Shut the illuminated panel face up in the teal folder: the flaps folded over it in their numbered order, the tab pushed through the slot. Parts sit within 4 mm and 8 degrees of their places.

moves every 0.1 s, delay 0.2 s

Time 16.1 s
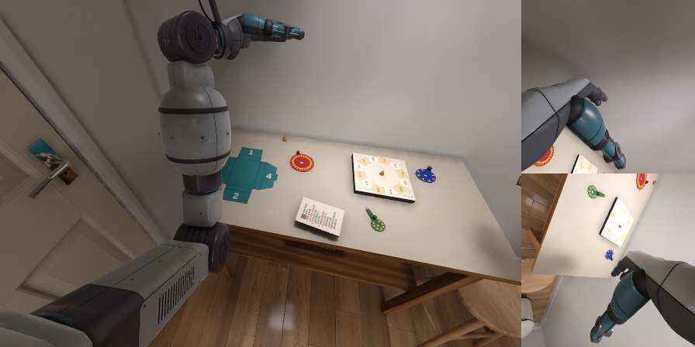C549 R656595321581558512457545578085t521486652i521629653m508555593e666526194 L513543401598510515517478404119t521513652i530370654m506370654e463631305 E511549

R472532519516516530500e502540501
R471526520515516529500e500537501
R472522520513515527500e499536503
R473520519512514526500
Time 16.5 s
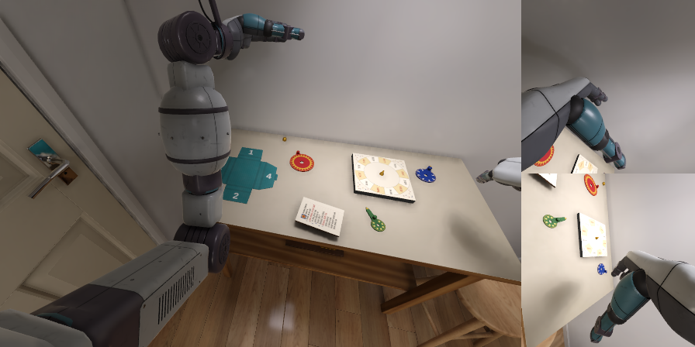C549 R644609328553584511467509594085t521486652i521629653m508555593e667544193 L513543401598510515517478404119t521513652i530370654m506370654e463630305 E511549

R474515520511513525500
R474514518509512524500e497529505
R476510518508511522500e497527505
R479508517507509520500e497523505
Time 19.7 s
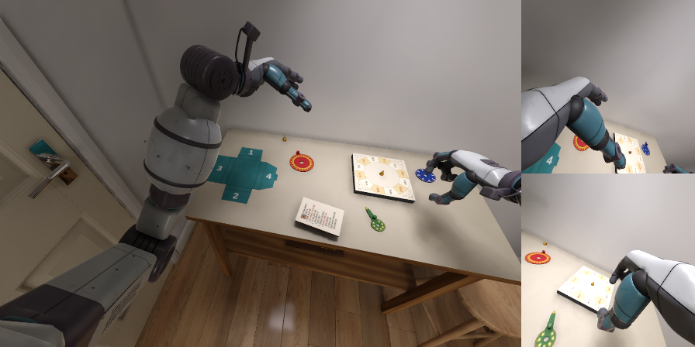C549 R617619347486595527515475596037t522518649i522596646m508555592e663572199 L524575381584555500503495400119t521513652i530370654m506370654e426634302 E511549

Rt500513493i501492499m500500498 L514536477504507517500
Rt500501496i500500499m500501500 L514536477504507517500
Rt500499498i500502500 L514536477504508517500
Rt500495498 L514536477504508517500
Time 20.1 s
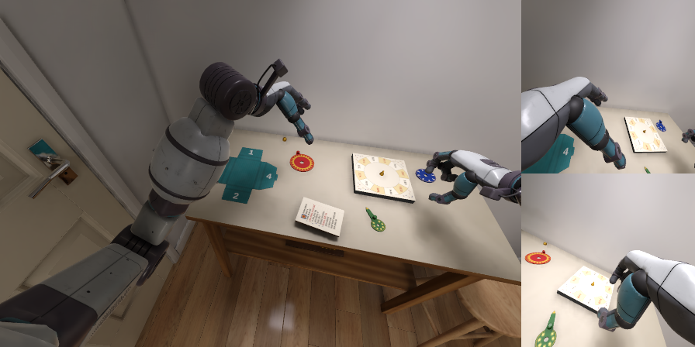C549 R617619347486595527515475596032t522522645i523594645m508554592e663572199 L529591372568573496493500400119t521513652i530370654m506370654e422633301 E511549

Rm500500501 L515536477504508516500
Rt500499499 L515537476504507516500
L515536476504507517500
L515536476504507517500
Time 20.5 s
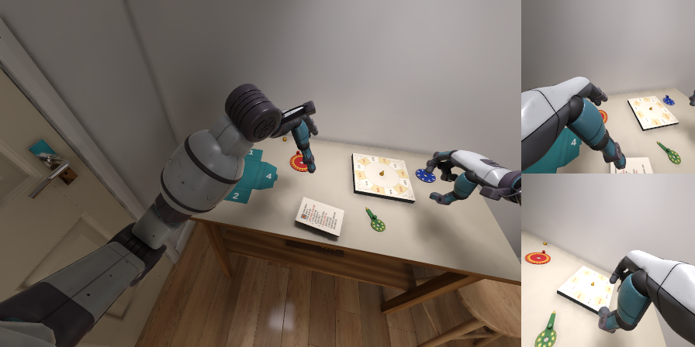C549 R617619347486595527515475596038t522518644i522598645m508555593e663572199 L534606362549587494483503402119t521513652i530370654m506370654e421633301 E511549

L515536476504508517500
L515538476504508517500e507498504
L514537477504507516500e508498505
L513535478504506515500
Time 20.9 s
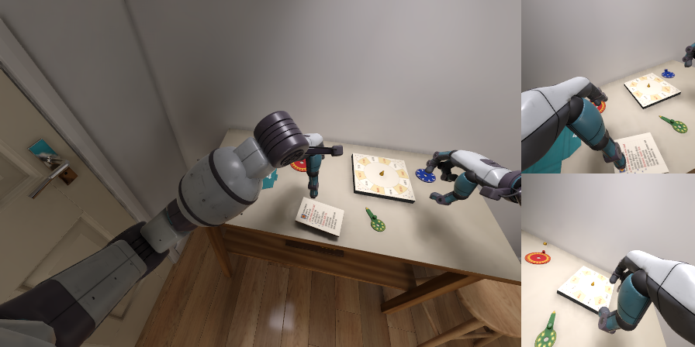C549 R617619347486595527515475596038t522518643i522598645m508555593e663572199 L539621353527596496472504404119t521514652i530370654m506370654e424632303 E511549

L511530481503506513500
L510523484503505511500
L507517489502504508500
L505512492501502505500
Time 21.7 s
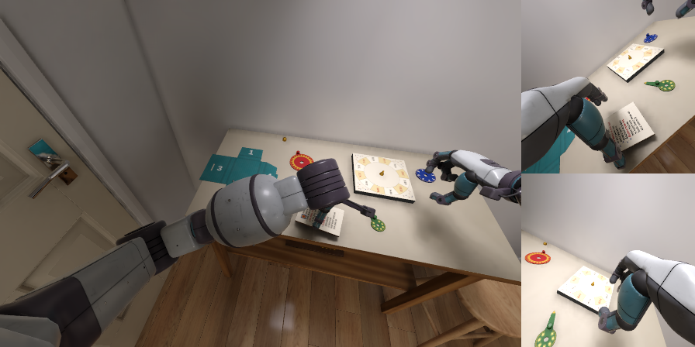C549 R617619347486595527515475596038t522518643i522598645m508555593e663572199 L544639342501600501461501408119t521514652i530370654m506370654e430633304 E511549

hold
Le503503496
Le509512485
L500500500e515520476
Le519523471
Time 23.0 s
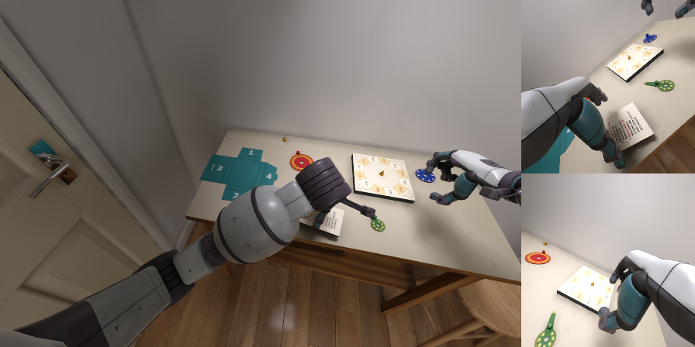C549 R617619347486595527515475596038t522518643i522598645m508555593e663572199 L545639342501600501461501408119t521514652i530370654m506370654e439644289 E511549

L501520501500499500500t500495501m500501500e492502497
L501523501500499500500t500499500m500501500
L501522501
L501518500i500501500
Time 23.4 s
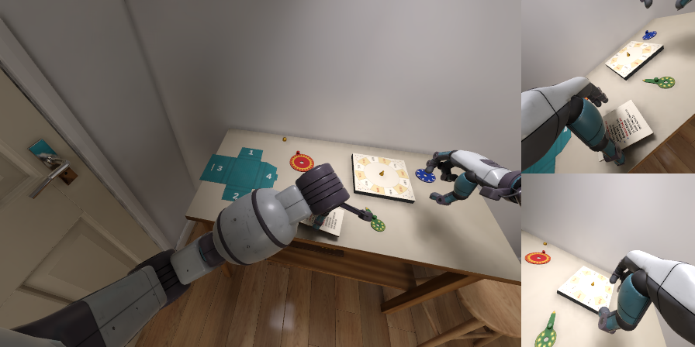C549 R617619347486595527515475596038t522518643i522598645m508555593e663572199 L545645342500600501461501408113t522508653i530375655m506374654e436644288 E511549

L501515500
L500510500
L500507500
hold
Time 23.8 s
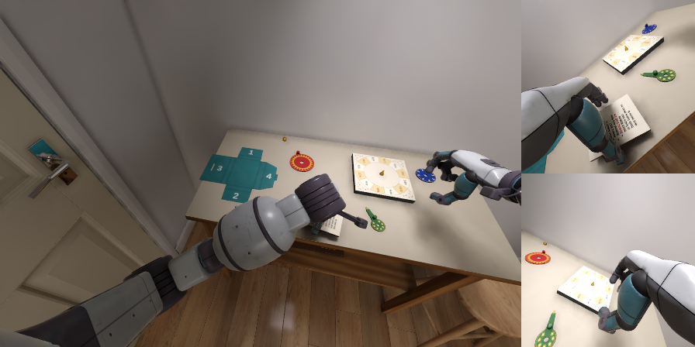C549 R617619347486595527515475596038t522518643i522598645m508555593e663572199 L545652343500600501461501408113t522509653i530376655m506375654e435646286 E511549

L500502500
hold
hold
hold
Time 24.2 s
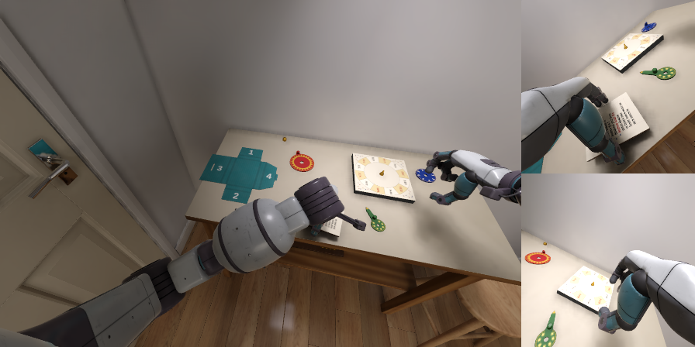C549 R617619347486595527515475596038t522518643i522598645m508555593e663572199 L545654343500600501461501408113t522509653i530376655m506375654e434646285 E511549

L500499500t500495500i500503500m500504500
L501499499t500492500i500507500m500507500
Lt500489500i500509500m500510500
Lt500494500i500509500m500510500
Lt499494500i500504500m500505500
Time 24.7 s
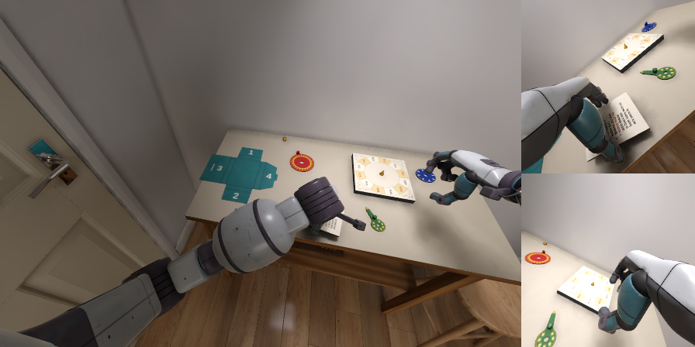C549 R617619347486595527515475596038t522518643i522598645m508555593e663572199 L545653343500600501461501408102t522503653i530381655m506380654e435646285 E511549

Li500501500m500501500
Lt500487501i500504501m500501500
Lt501481501i500509501m500504500
Lt501479501i500512501m500506500
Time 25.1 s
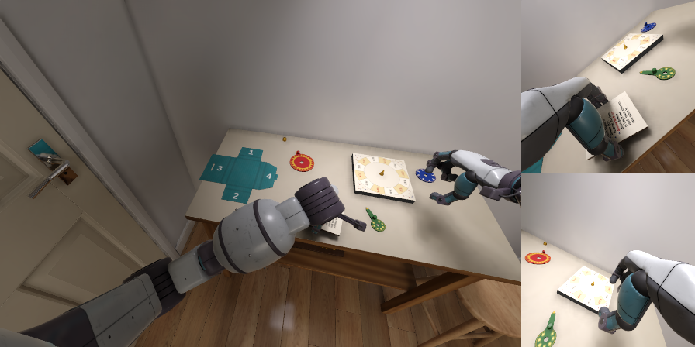C549 R617619347486595527515475596038t522518643i522598645m508555593e663572199 L545654342500600501461501408095t521500653i530384655m506384654e435646285 E511549

Li500513501m500508500
L500498500
L499495501
L497491503500502500500m500507500
R499500500 L494486505500504500500
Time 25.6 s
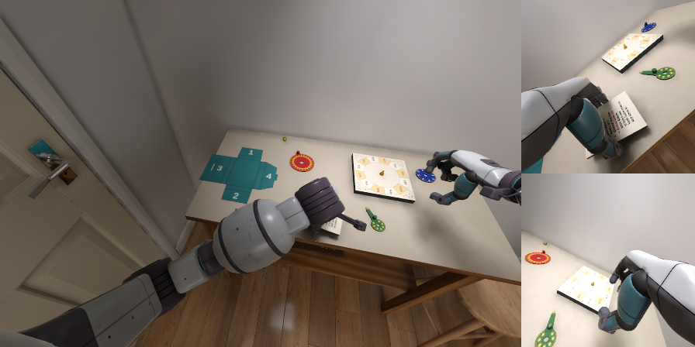C549 R617619347486595527515475596038t522518643i522598645m508555593e663572199 L545653342500600501461501408093t522497653i530384655m506384654e435646285 E511549

R495501502500498500500 L488481510500507500500
R490502504501496499500 L482477514500510500500e479486519
R482503508502492499500 L476477520500514500500
R475504511502489499500 L473480522500517500500
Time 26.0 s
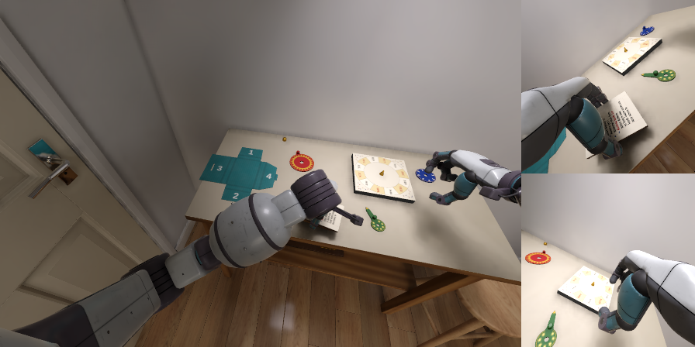C549 R616619347485595527513474596038t522518643i522598645m508555593e663574200 L542647345500600501455501411093t522497653i530384655m506384654e430643290 E511549

R467506514502486499500 L471486524499518500500
R463507516503483498500 L470492525499518500500
R460507517503482498500 L470496525499518500500
R461507517503482498500 L470499525500518499500
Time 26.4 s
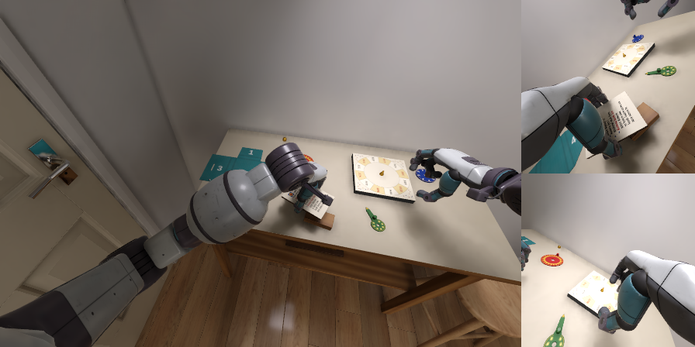C549 R605621351483595528497471596038t522518643i522598645m508555593e661582207 L532640354500600501436501423093t522497653i530384655m506384654e417635297 E511549

R460506517503482499500 L470500524500518499500
R461507517503482499500 L470500524499518500500
R460506517503483499500 L470500524499517500500
R461507517503483499500 L471500525499517500500
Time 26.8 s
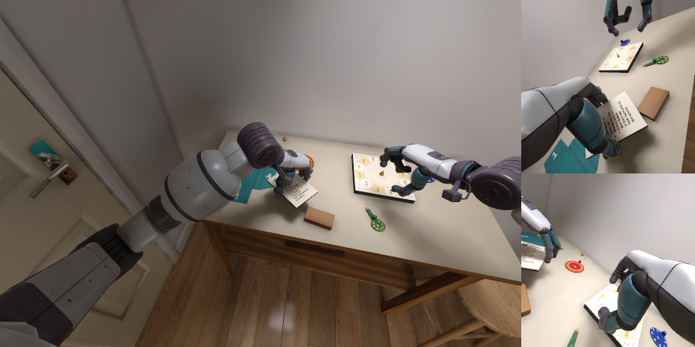C549 R589624358479594527472468591038t522518643i522598645m508555593e657590219 L520640363500600502419501442093t522497653i530384655m506384654e403627301 E511549

R460507516503482499500 L471501524499518500500
R460507517503482498500 L470500525500518500500
R460507517503482498500 L471502525500518499500
R460507517503482499500 L471505524500517500500
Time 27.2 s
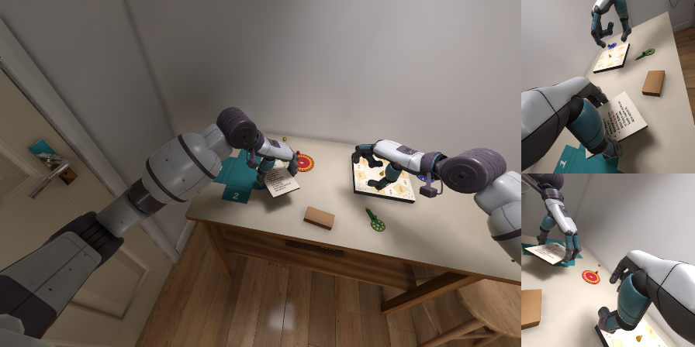C549 R573626364474593525450465579038t522518643i523598645m508555593e651598232 L508640373500600501407500464093t522497653i530384655m506384654e395619304 E511549

R461507517503483499500 L471508524499518500500
R461506517503483499500 L471511524499518500500t502481500
R465506515502484498500 L471513524500518500500
R470505513502487498500 L471514523500517501500
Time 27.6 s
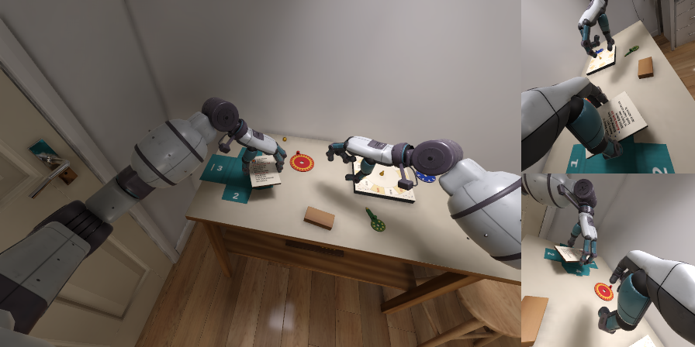C549 R557629371471593522432463563038t522518643i523598645m508555593e642605247 L496642382500600500401500488093t522497653i530384655m506384654e392614308 E511549

R478504509502490499500 L474512521500515501500
R485503505501493500500 L479510518500513500500
R494500502 L485508513500510500500
R498500501 L490505508500507501500
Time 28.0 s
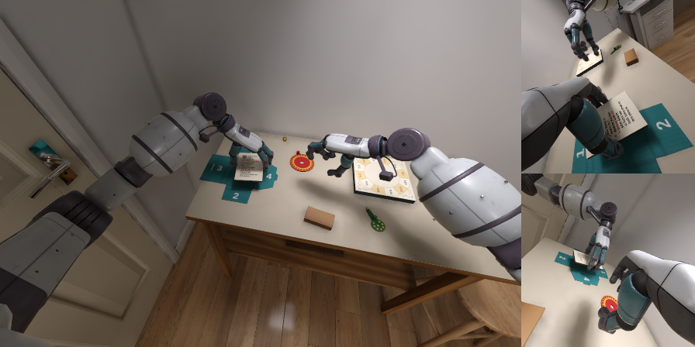C549 R546631375469593520421463549038t522518643i523598645m508555593e635608256 L485647391500600500401500511093t523497653i530384655m506384654e394611311 E511549

L495502504
hold
hold
hold
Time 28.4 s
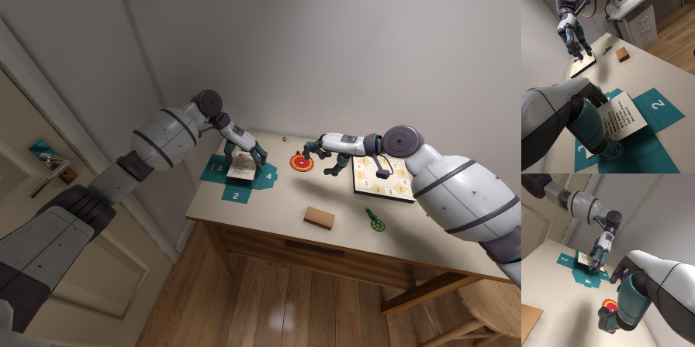C549 R544631376468593519421463548038t522518643i522598645m508555593e634608257 L481649394500600500402500520093t523497653i530384655m506384654e395609313 E511549

L499503500
L499507501500501500500
L498511501500502500500
L499512501
L499511501
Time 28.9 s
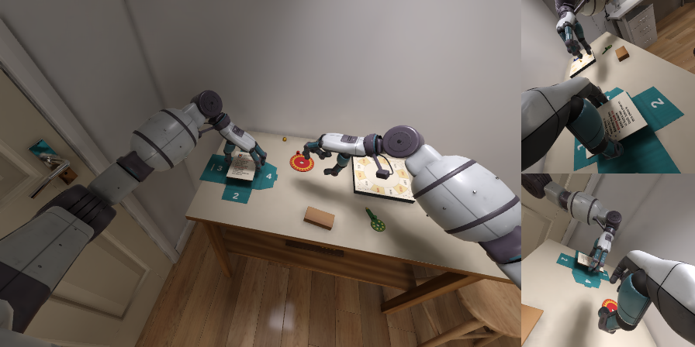C549 R544631376468593519421463548038t522518643i522598645m508555593e634608257 L481651394500600500402500520093t523497653i530384655m506384654e395610313 E511549

L500509500t500481500i499513501
L500506500
L500504499
L500502500
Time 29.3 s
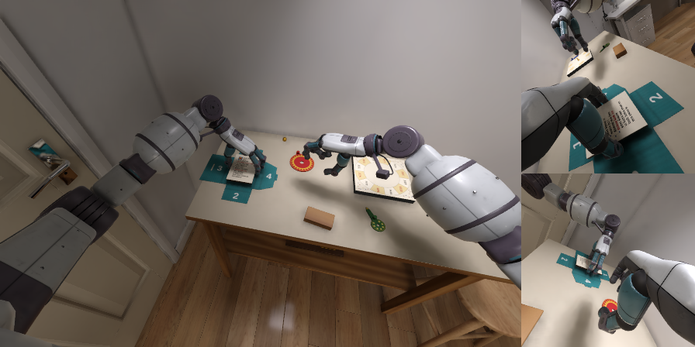C549 R544631376468593519421463548038t522518643i522598645m508555593e634608257 L481655395500600500402500521093t523497653i530384655m506384654e396611313 E511549

hold
hold
hold
L500500500
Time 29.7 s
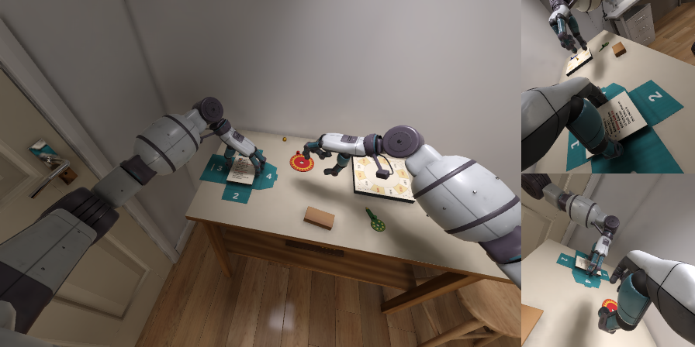C549 R544631376468593519421463548038t522518643i522598645m508555593e634608257 L481656395500600500402500521093t522497653i529384655m506384654e396611312 E511549

L500501500
L500502500
hold
L500500500t499481500
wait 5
R496501502500498500500 Lt500488501i500508501m500505500
R492503505500496501500 L500501500t500497500i500502500m500501500
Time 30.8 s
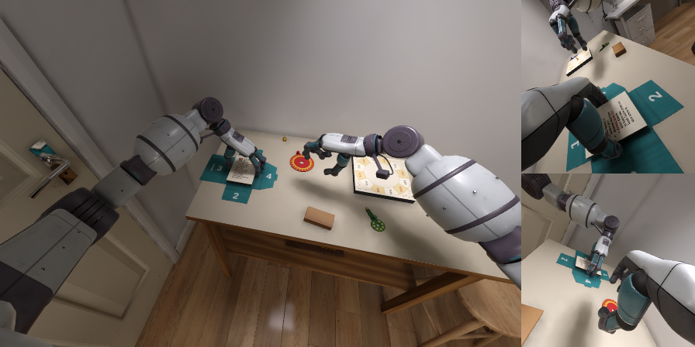C549 R544631376468593519421463548038t522518643i523598645m508555593e634608257 L481656395500600500402500521093t521497653i529385655m506384654e396611312 E511549

R485505510500492502500 Lt500501500i500499500m500499500
R480507513501489502500
R475508516501487502500 Lt500500501i500499500m500499500
R474509517501486502500 L500500500t500500501i500499500m500498500
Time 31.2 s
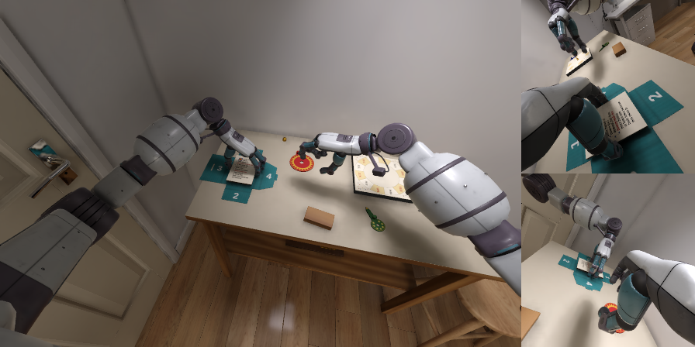C549 R539633379464592516417461540038t522518643i522598645m508555593e629610263 L481656395500600500402500521096t521500653i529383655m506384654e396611312 E511549

R474508517501487503500 L500494500t500503500i500496500m500495500
R476507515501488503500 L500487500t500508499i500493500m500491500
R482505511500491502500 L500482500t500509499m500492500
R487504507500493501500 L500483500t500506500i500496500m500496500
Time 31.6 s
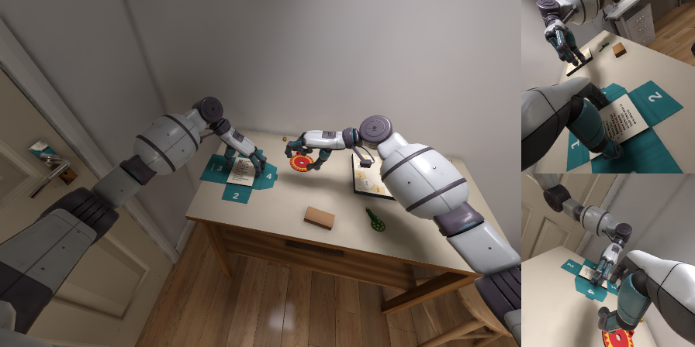C549 R529636385458590511413457523038t522518643i523598645m508555593e617613275 L481654394500600500402500521104t521503653i530379655m506379654e395611313 E511549

R494502504 L500489500i500499500
hold
hold
hold
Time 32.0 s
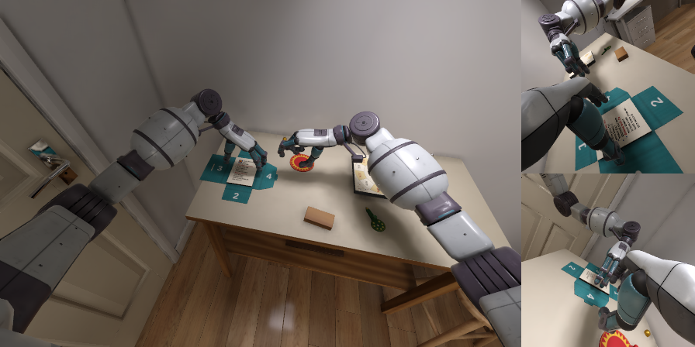C549 R525637387457590508412456518038t522518643i522598645m508555593e612613279 L481649395500600500402500521114t521509653i530375655m506375654e395609314 E511549

hold
Lt500501500i499499500m500508500
Lt500502499i496498499m500530493
Lt500504499i494497499m501558470
Lt500504499i493496498m503560445
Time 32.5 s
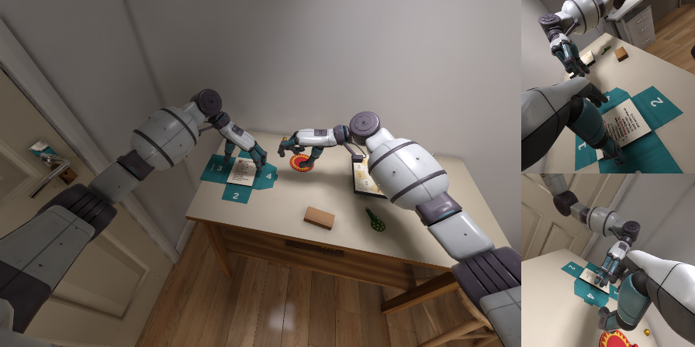C549 R525637387457590508412456518038t522518643i522598645m508555593e612613279 L481649395500600500402500521110t521510653i528374655m506385653e395609314 E511549

hold
hold
Lm500503491
Lm500501493
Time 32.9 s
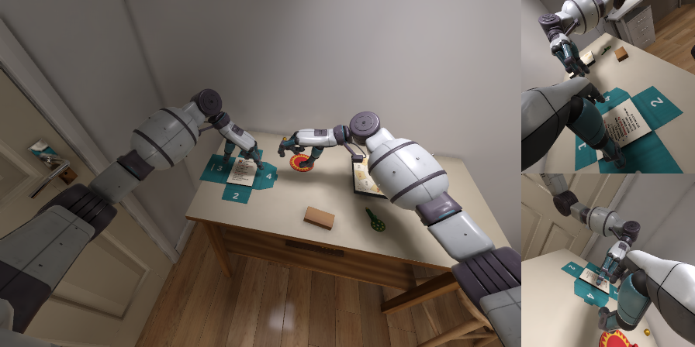C549 R525637387457590508412456518038t522518643i522598645m508555593e612613279 L481649395500600500402500521086t521513652i521370653m509445600e395609314 E511549

hold
hold
L502501496503500500500t500499500i500507502
L504501492506500500500t500496501i500511502
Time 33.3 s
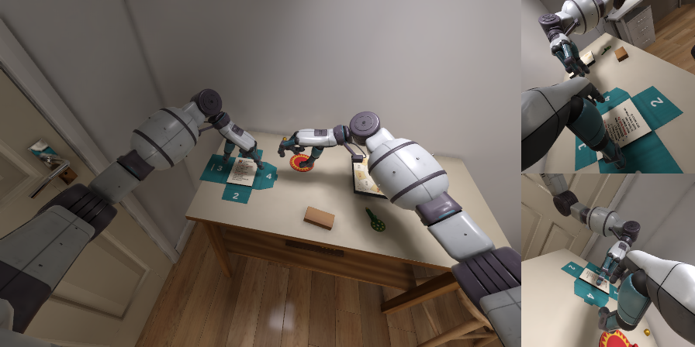C549 R525637387457590508412456518038t522518643i522598645m508555593e612613279 L481649395500600500402500521086t521514652i521370653m508446593e395609314 E511549

L507501486509500499500t500493502i500510502
L509500482512500499500t500491501i500506500
L511501480513499499500t500489501i500504500
R499500500 L511502480514499499500t500490500i500504500
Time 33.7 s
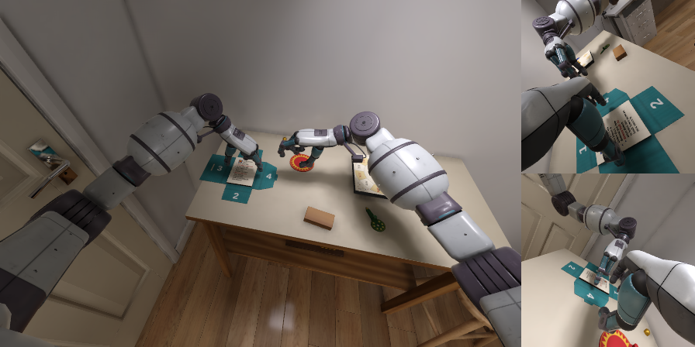C549 R525637387457590508412456518038t522518643i522598645m508555593e612613279 L483649390500599512402498521073t521507653i521381655m509446593e390612308 E511549

R496503500 L511502480513499499500t500499500i500504500
R491507500 L510502481513499499500t501488501i501516501m500500497
R484512501 L510502482513500499500t500499500i500502500m499500500
R480514501e491504504 L509504483511500499500t500496500i500504500m500501500
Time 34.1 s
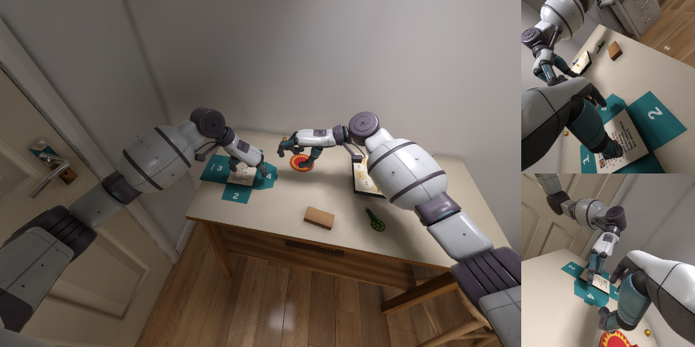C549 R524638387457590508412456518038t522518643i522598645m508555593e611613279 L488650384500595530402494518061t521499654i522389655m509446592e384615300 E511549

R478515501501500499500 L506508489508500499500t499503499i499493499m500500502
R478515501 L503511495t500502499
R477516501 L501513498
R478516501 L500513499
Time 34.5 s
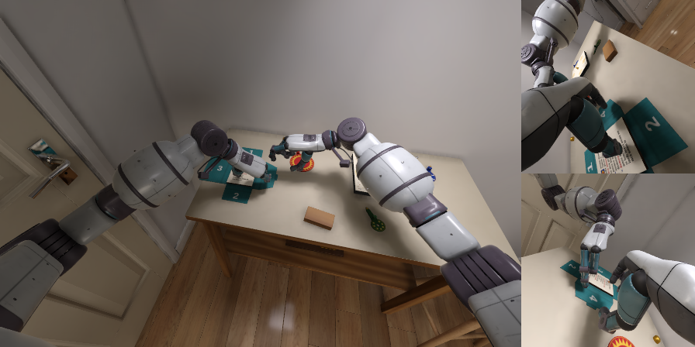C549 R516644388457590509412457518038t522518643i522598645m508555593e607615281 L490652379501591541402493518059t521496654i521389655m508446593e381618295 E511549

R482516501 L500512500
R485516500 L500510500
R491514500 L500511501500500500500
R496513501 L500512501i501499500
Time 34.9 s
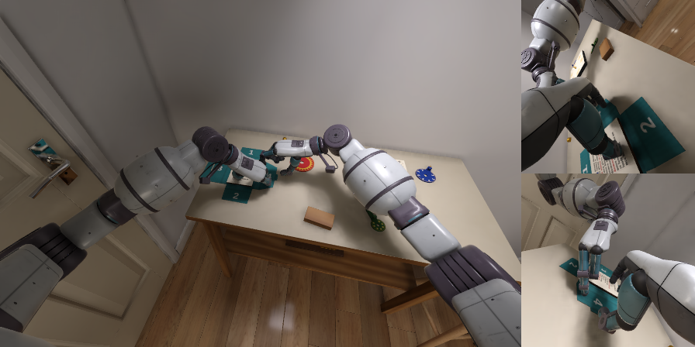C549 R508650388457590509412457518038t522518643i522598645m508555593e602618282 L491656379501591542402493518061t520498653i520388654m508446593e381619294 E511549

R499510502 L500512502t502498501i502498501
R500507503 Lt503498501
Lt503497501i503497501
Lt504497501i504496500
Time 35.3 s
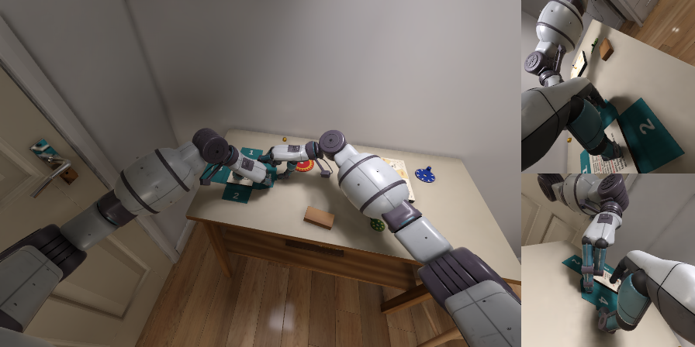C549 R507654389457590509412456518038t522518643i522598645m508555593e600620282 L491656379502591542402494517061t519499653i519389655m508446593e381620294 E511549

Lt505497501
Lt505496501i504495500
Li504495500
Lt505496501
R500502503 Lt505496500
R499503504t500498501 Lt506496500i504495499
R498503504
R496503503
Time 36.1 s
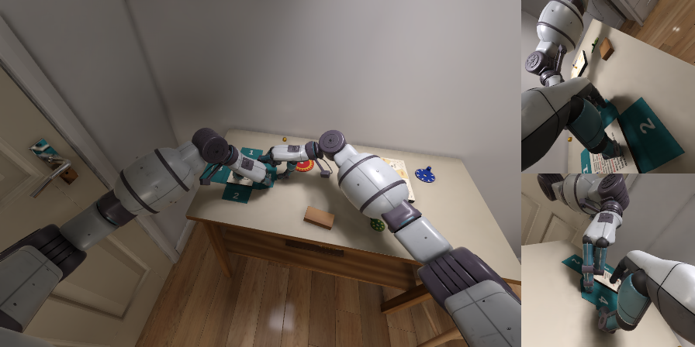C549 R507654389458590509412457518038t522518643i522598645m508555593e600620283 L491655380502591542402494517061t520498653i521388655m508446593e381620294 E511549

R495503503 Li504495500
R495502503t499499500 Lt506495501
R496500503
R496498503t498501500
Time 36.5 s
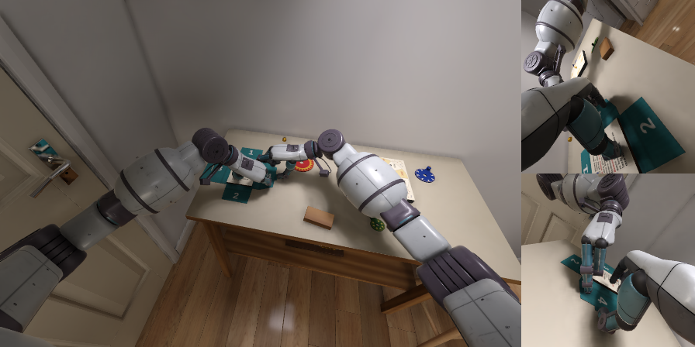C549 R506654389458590509411457518040t523516644i522598645m508555593e599620283 L491656380501591542402494517061t521498653i521388654m508446593e381620294 E511549

R496497503
R495497503t498503499 Lt506495501i504494501
R495497503t498505499
R493498503t498506498 Lt506494501
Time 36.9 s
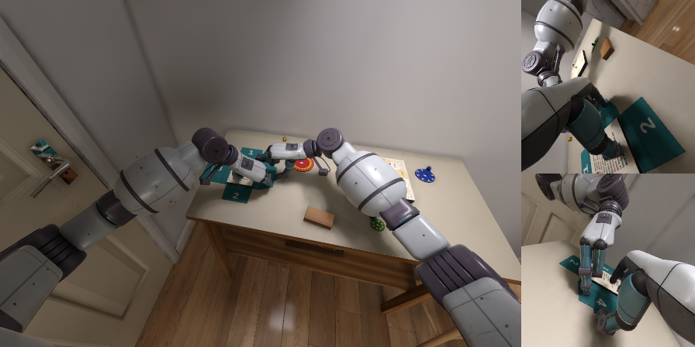C549 R505653389458590509411457518042t523514645i522598645m508555593e599619283 L491655380501591542402494517061t521498653i522387654m508446593e381620294 E511549

R492499503t497507498
R491502503t497506498
R494502503t499502499 Li503494499
R496502503t501499500
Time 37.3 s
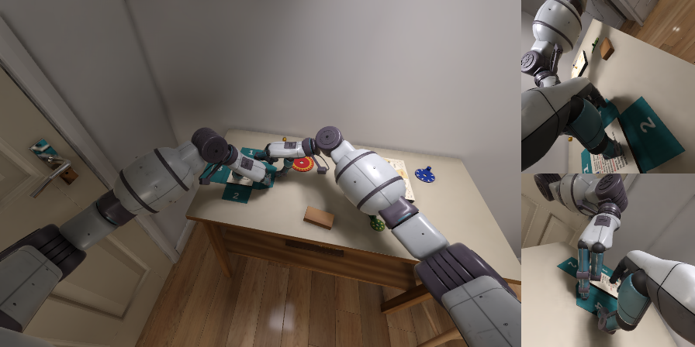C549 R503651390458590509411457518037t521519643i522598645m508555593e598619284 L491655380502591542402494517060t521497653i522387655m508446593e381620294 E511549

R496503502t502498501
R497504502
R497505502 Li503494499
hold
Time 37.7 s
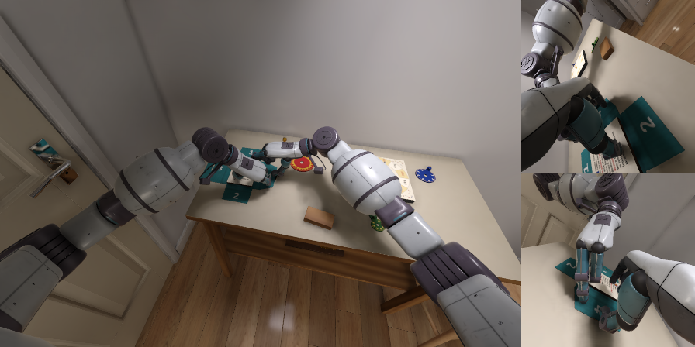C549 R501652390457590509412457518038t522518643i522598645m508555593e597620285 L491655380501591542402494517060t521497653i522387655m508446593e381620294 E511549

R499503502
hold
Li502495500
hold
Lt506496501
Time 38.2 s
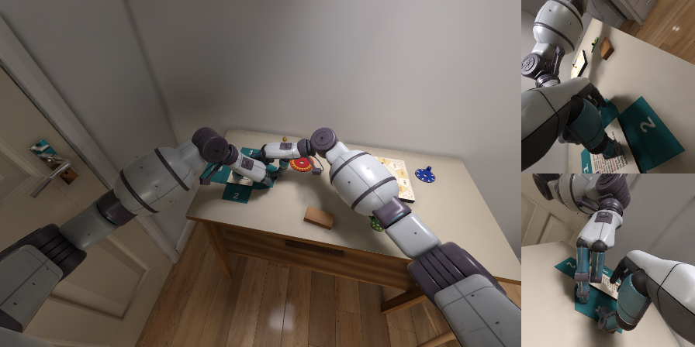C549 R500653390457590509412457518038t522518644i522598645m508555593e596620285 L491655380501591542402493517061t521497653i522387655m508446593e381620294 E511549

hold
R501503502
R501503503e502498501
R501503503
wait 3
